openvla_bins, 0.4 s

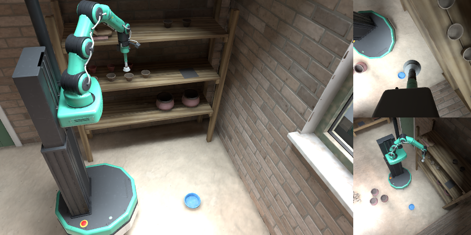R -321 -307 1587, -6 74 67, 23 -64 73, 40. Camera 1847, 5 -74 -67

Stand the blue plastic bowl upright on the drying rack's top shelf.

127 147 145 128 128 128 255
